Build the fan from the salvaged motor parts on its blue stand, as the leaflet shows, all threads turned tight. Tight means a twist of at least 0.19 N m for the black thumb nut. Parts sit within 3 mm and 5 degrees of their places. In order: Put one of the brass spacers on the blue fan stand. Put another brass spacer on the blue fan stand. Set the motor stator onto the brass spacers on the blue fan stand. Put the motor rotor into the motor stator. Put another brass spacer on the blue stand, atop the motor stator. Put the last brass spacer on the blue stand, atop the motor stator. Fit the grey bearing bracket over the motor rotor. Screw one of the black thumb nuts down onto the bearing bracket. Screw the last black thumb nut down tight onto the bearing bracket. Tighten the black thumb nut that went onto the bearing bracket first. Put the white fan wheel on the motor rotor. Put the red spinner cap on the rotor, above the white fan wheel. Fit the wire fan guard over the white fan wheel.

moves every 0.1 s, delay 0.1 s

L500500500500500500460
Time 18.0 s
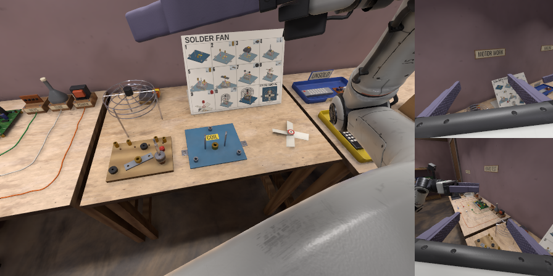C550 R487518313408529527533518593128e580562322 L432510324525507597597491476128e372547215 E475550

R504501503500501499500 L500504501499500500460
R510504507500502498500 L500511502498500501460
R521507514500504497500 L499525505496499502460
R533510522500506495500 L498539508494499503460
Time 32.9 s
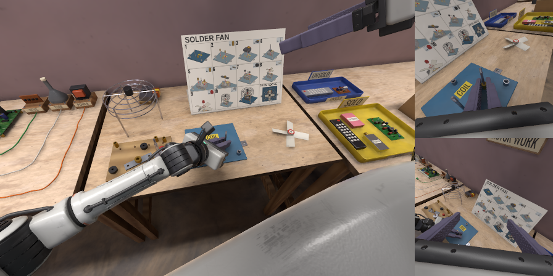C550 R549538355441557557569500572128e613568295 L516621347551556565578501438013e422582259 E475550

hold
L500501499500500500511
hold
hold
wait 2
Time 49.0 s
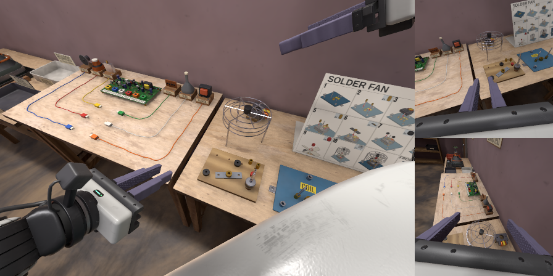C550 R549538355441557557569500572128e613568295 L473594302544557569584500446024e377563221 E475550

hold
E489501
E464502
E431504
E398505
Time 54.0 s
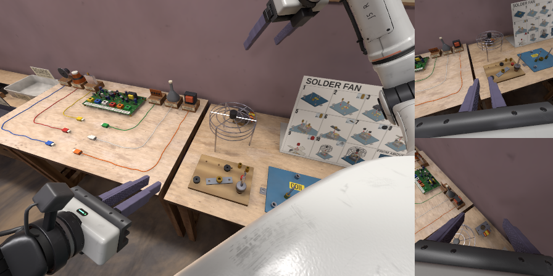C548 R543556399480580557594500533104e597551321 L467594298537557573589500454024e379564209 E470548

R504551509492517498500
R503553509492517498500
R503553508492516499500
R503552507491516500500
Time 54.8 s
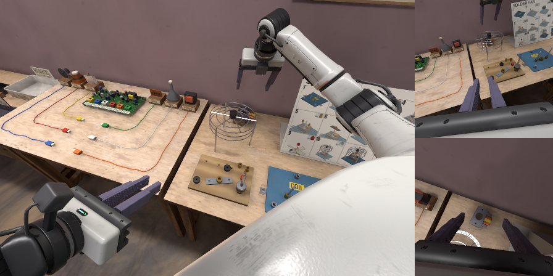C548 R545599406505592538599500487104e584562324 L467594298537557573589500454024e379564209 E470548

R501548506492515502500
R500543506493513502500
R500530504496510502500
R500518502498506501500
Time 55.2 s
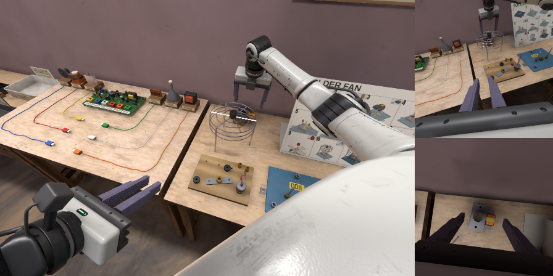C548 R545620409510597524593500464104e573566327 L467594298537558573589500454024e379564209 E470548

R500507501
hold
hold
R501508502
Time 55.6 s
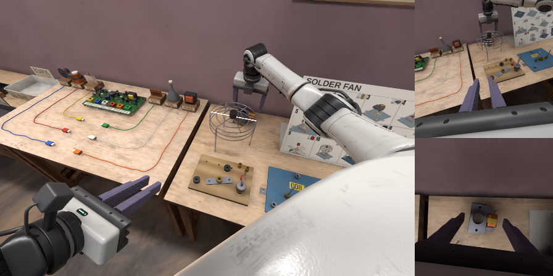C548 R545625410510597522591500459104e570566327 L467594298538557573589500454024e379564209 E470548

R501517503
R501520503
R501517503
R501516502
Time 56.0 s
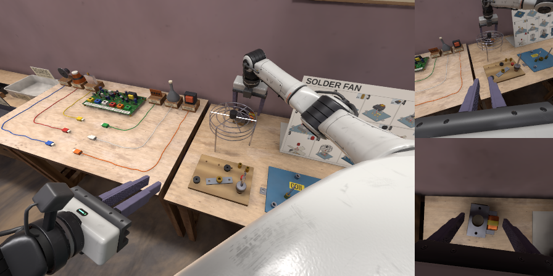C548 R546630411510597522591500459104e569567327 L467594298538557573589500454024e379564209 E470548

R501514501
R500509501
R500503500
hold
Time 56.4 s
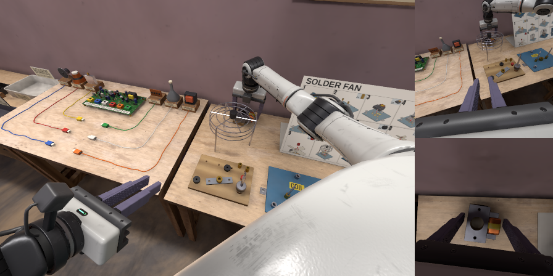C548 R546636411510597522591500459104e567569327 L467594298537557573589500454024e379564209 E470548

R501499500500501501465
hold
hold
hold
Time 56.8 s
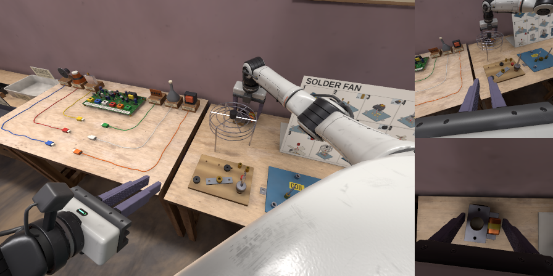C548 R546636411509597522591501458085e567569327 L467594298538557573589500454024e379564209 E470548

hold
hold
R499490500
R499479500500499500500
R500466501501496500500e506494502
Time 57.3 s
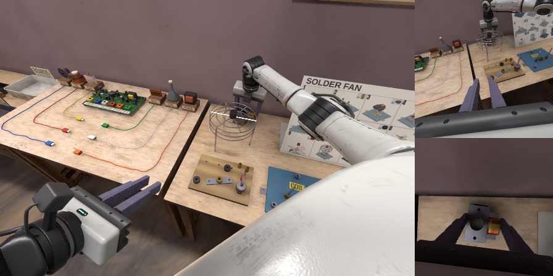C548 R546634411510597522591500458086e568568326 L467594298538558573589500454024e379564209 E470548

R499458500501493500500
R499452500500490500500
R499448500500487500500
R499447498500486500500
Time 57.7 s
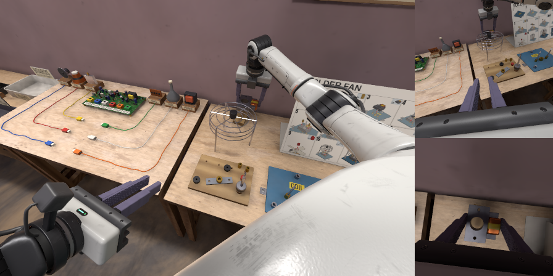C548 R546613411506597523596500473086e572562328 L467594298538558573589500454024e379564209 E470548

R499449495500486500500
R500453487500485500500
R500458478500484500500
R501467468500483500500
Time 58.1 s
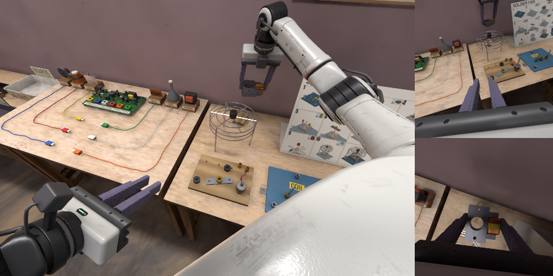C548 R546594406501597524600500495086e579556328 L467594298538557573589500454024e379564209 E470548

R501478461500484500500
R501489464499488500500e530497487
R500495473499493500500e524494489
R500499485499497500500e513495494
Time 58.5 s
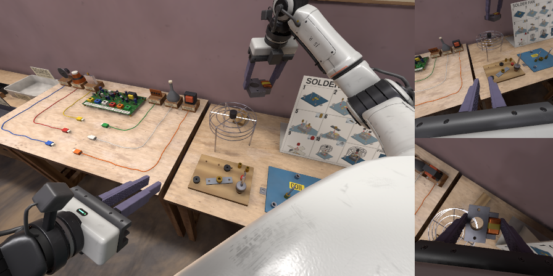C548 R546588393497597525599500513086e589556324 L467594298538557573589500454024e379564209 E470548

Re504498498
hold
hold
B499500499
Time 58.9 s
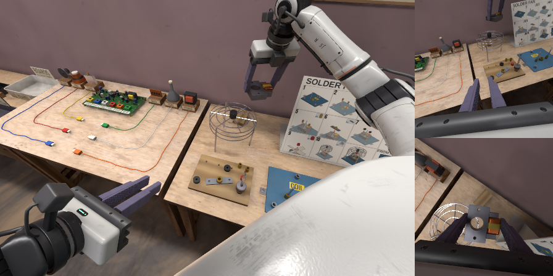C548 R546588390496597524599500515086e592555322 L467595298537558573589500454024e379564209 E470548

B491500496
B476500491
B461501485
B451501480
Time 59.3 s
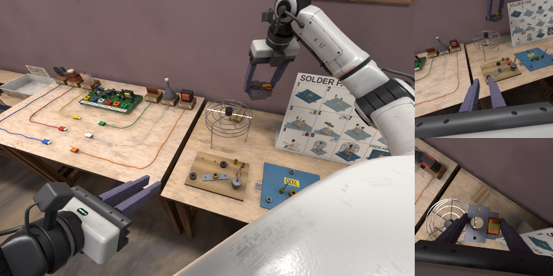C548 R546589390497597523599500514086e591555324 L467595298538558572589499454024e378564209 E470548

B447501478
B450501480
B460501484
B474500490
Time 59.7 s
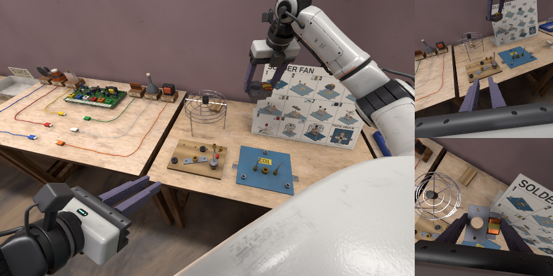C548 R546588391496597524599501514086e592555323 L467594299537557573589500454024e378564209 E470548

B490500495
B499500491
B499500478
R501498499 B495500462
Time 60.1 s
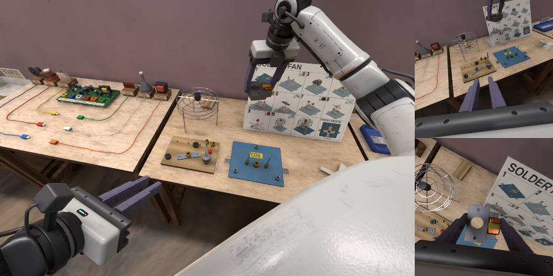C548 R546588390497597524599500514086e593555322 L467595298538558573589500454024e380564208 E470548

R504496498 L502499499 B492500448
B491500439
R501498499 L500500500 B490501432
B489501429
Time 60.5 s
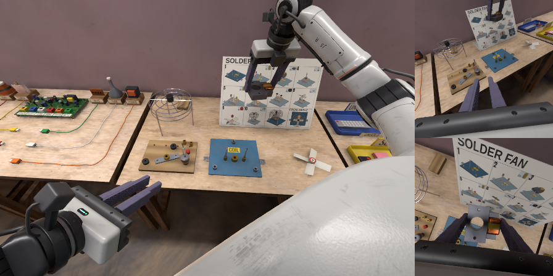C548 R547588390496597524599500514086e593555322 L467595298538558573589500454024e379564209 E470548

B489501429
B490500433
B491500440
B492500451
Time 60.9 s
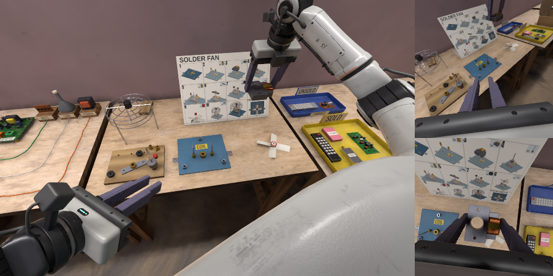C548 R547588390496597524599500514086e593555322 L467595298537558573589500454024e379564209 E470548

B494501464
R498498500 B497501478
R497498500
R497498500 L499500499
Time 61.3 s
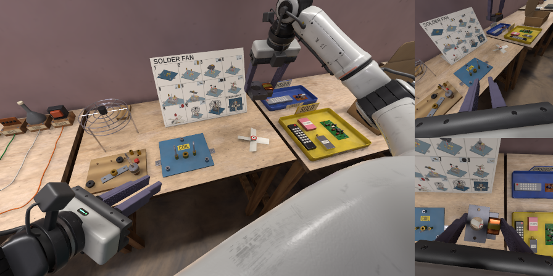C548 R546588390496597524599501515086e592555322 L467595299537558573589500454024e379564209 E470548

L499500499
hold
hold
R493500496500495500500
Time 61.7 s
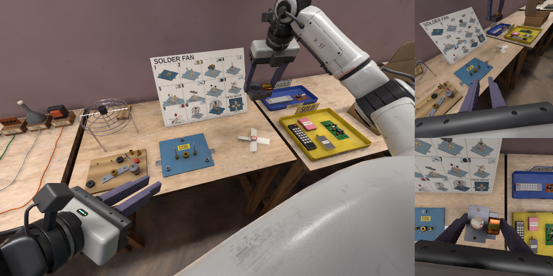C548 R546588390496597524599500514086e592555322 L467595298538557573589500454024e379564209 E470548

R484503492500489500500
R477506489500485500500
R474507488500482500500
R473507487500481500500
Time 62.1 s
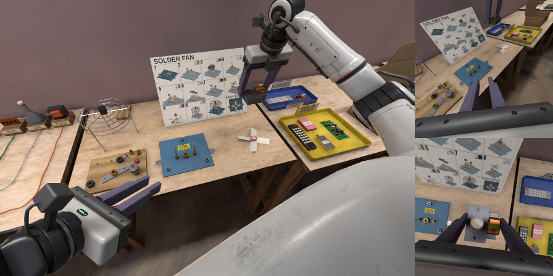C548 R539591387492597523595500531086e592556322 L467595298538558573589500454024e379564209 E470548

R473506487500481500500
R473507487500481500500
R473507487500481500500
R473507487499481500500
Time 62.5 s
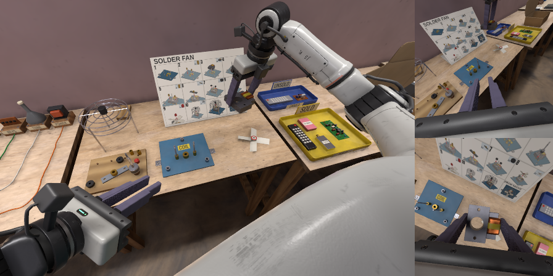C548 R525595381485597519580500561086e588559323 L467595298537558573589500454024e379564209 E470548

R474507487499481500500
R474507487500481501500
R474506487500481501500
R474507486500481500500
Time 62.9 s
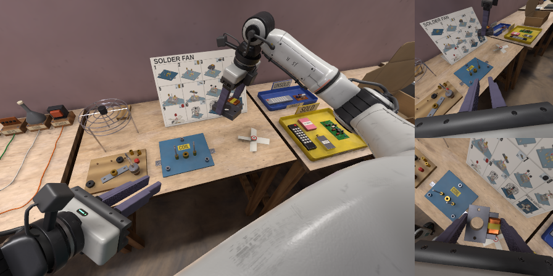C548 R515599376480597514562501579086e585561324 L467595298537558573589500454024e379564209 E470548

R474507487500481500500
R474506487500481500500
R474506487500481500500
R474506487501481500500
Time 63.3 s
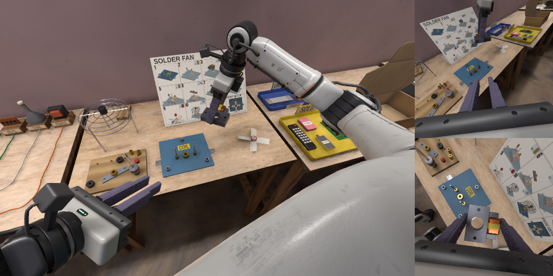C548 R502603370477597507533501595086e577563326 L467595298537558573589500454024e379564209 E470548

R474507486500482500500
R474507486500482501500
R474507487500481501500
R475507487500481500500
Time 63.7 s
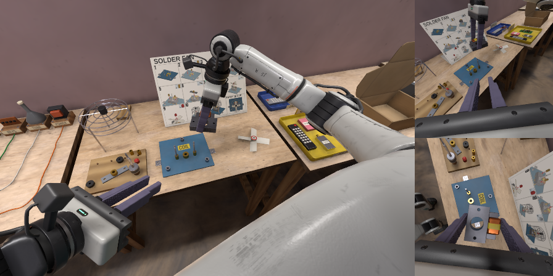C548 R491607364475597501504501600086e569565328 L467595298537558573589500454024e379564209 E470548

R475507487500481500500
R476507487500481500500
R478508488500482500500
R485510492501489500500
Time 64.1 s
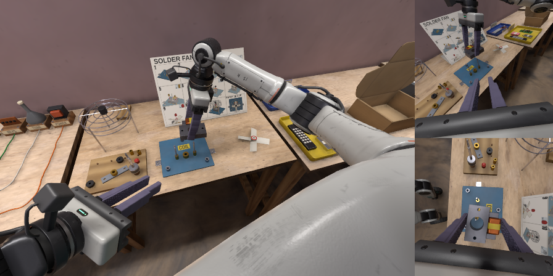C548 R481611359476597494479501598086e562566328 L467595298537558573589500454024e379564209 E470548

R493511497
R499506499
R501500500500500500500
hold
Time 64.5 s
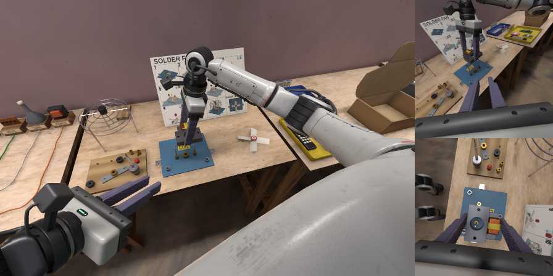C548 R479615357477597493473500596086e559567328 L467595298538558573589500454024e379564209 E470548

hold
R494501496
R488503493
R488505493e489506498
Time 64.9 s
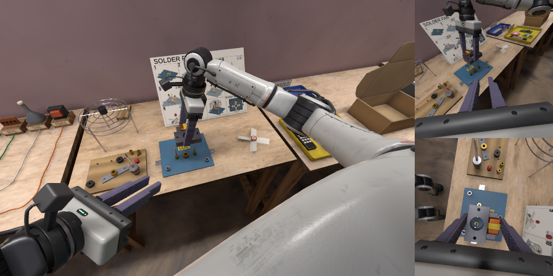C548 R477616356477597493473500596086e558567328 L467595298537558573589500454024e379564209 E470548

R493504496
R497505497
R499505499
R500506499
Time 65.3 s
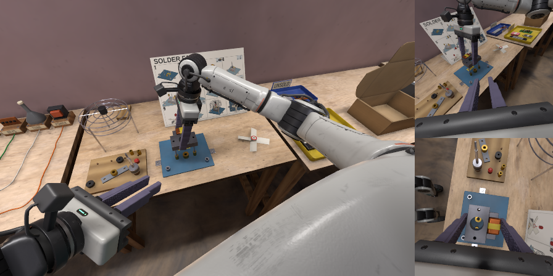C548 R474619355477597493473500596086e555570327 L467595298537558573589500454024e379564209 E470548

R500506500
R501507500
R500506500
R500503500500500499500
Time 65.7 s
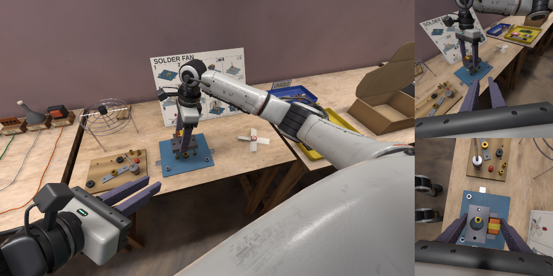C548 R474623355477597493472500596086e556571326 L467595298538558573589500454024e379564209 E470548

hold
R500497500500500500500
hold
hold
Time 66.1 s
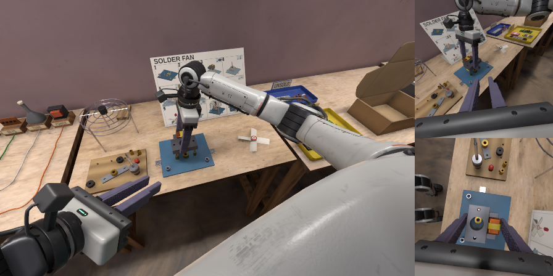C548 R474624355477597493473501596086e555571326 L467595298538557573589500454024e379564209 E470548

hold
R500506500
R501514500
R501519499
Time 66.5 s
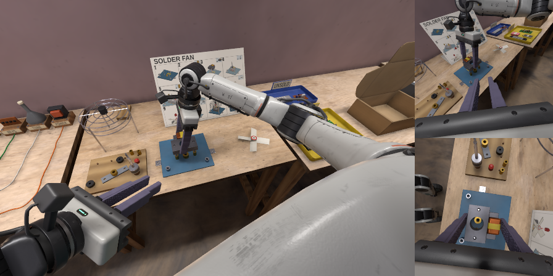C548 R474626355477597493473501596086e555572326 L467595298538557573589500454024e379564209 E470548

R500518500
R500514499
R500508500
R500503500
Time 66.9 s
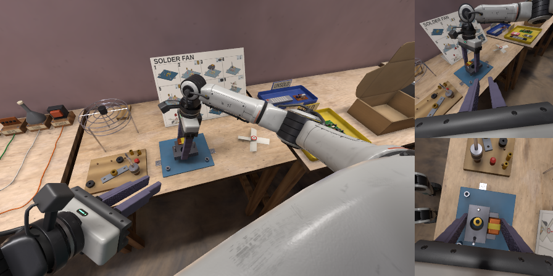C548 R474634355477597493472501596086e556575325 L467595298538558573589500454024e379564209 E470548

R500500500
hold
hold
R501501500500500500519
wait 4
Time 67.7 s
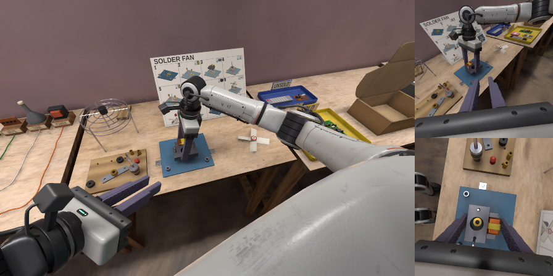C548 R474634355477597493472501596089e555575325 L467595298538557573589500454024e379564209 E470548

hold
hold
hold
R500489500 L492501500500499500500
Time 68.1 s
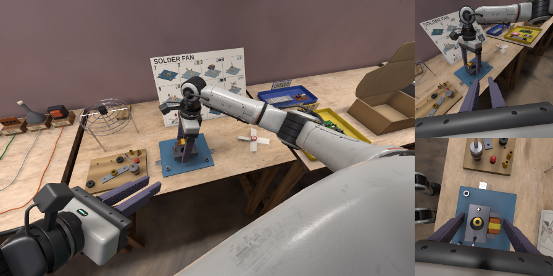C548 R474635355477597493472501596105e556575324 L467595298538557573589500454024e379564209 E470548

R499478499 L482503501500497500500
R497471498500501501500 L467505501500494500500
R494470496499502504460 L455507501500493500500
R488468491497505509460 L448509501500492500500
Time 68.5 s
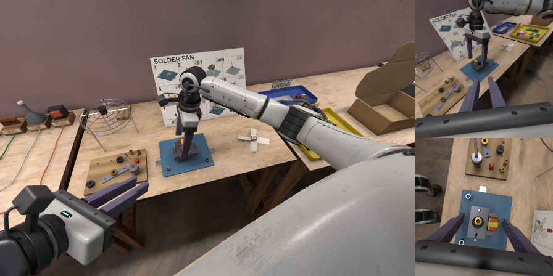C548 R473623354475596493474500597105e556572326 L454597299532558575592500461024e376560198 E470548

R482466487497507514460 L445510501500491500500
R478468485497509516460 L444509502500491500500
R476472483497509516460e509512493 L445509502500491500500
R473478481498509516463 L445509501500491500500
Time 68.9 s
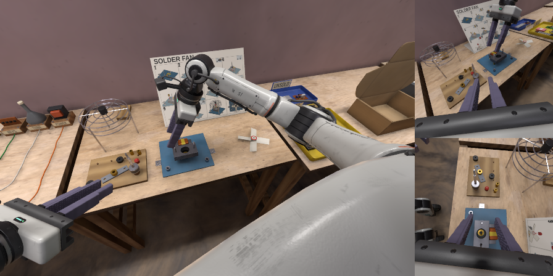C548 R465611349456589493485500599049e560573326 L433600299523557579596500472024e375554186 E470548

R469486478498509516500 L444510501500490500500
R467497476499508516500 L444509501500490501500
R468507477500508516500 L446510501500491501500
R472514480500508516500 L448508501500492500500
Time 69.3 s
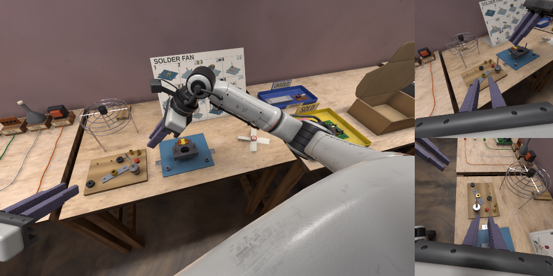C548 R450607338433574500499500600022e563583319 L406605300511557581599500487024e376548175 E470548

R475515483500509516500 L453507501500492500500
R479515486501508514500 L466505501500494501500
R484514488502506512500 L480504500500496501500
R491509493501503507500 L491501500500498500500
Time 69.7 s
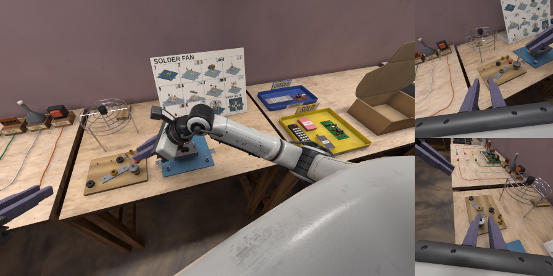C548 R442613332421561508510500600022e565592310 L391607300504557582600500495024e377547174 E470548

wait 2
R500500500500500500500
hold
R499500500
R492501501
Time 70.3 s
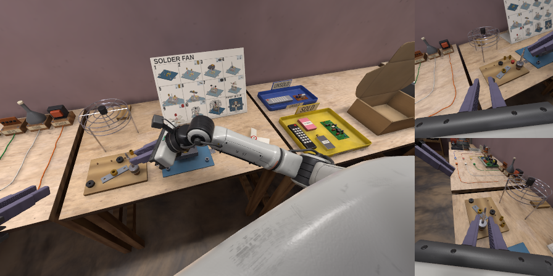C548 R440615331418557510512500599022e566596307 L390607300503557582600500496024e377547173 E470548

R486503502
R485506502
R488509502
R491512501
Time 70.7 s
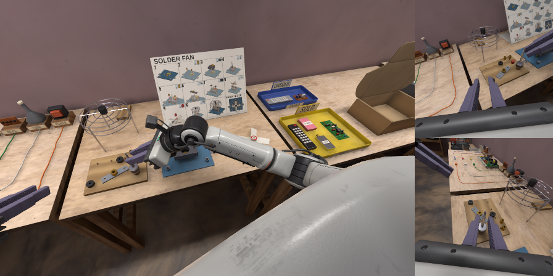C548 R436616331418557510512500599022e561596307 L390607300503557582600500496024e377547173 E470548

R493512501
R496508501
hold
hold
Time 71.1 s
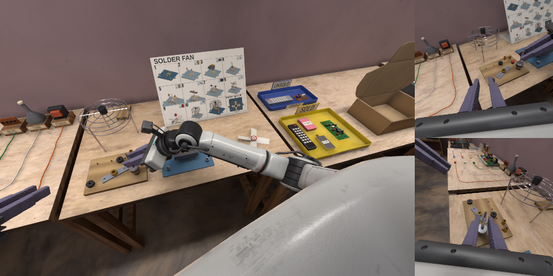C548 R432620332418557510512500599022e558597306 L390607300503557582600500496024e377547173 E470548

R500500500500500500478
R500500500
hold
hold
hold
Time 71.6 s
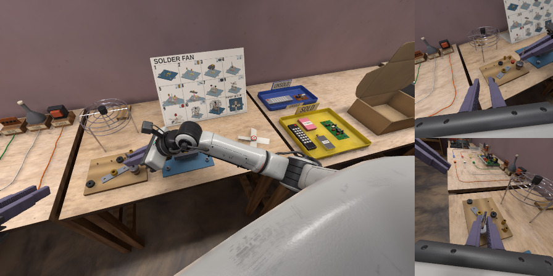C548 R432620332418557510512500599008e558597306 L390607300503557582600500496024e377547173 E470548

hold
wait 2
R501488500
R503477501500501500500
R516474508500502500500 L500500500
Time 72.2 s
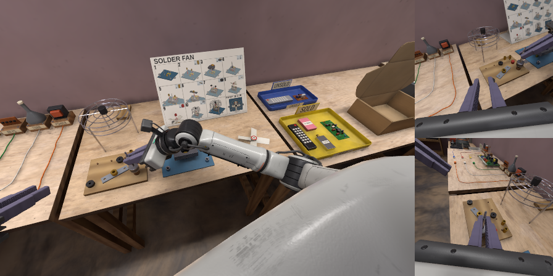C548 R433616332419557510512500599008e558596307 L390607300503557582600500496024e377547173 E470548

R531478515500502500500
R541481519500503501500
R546482521500504501500
R548483522500504500500
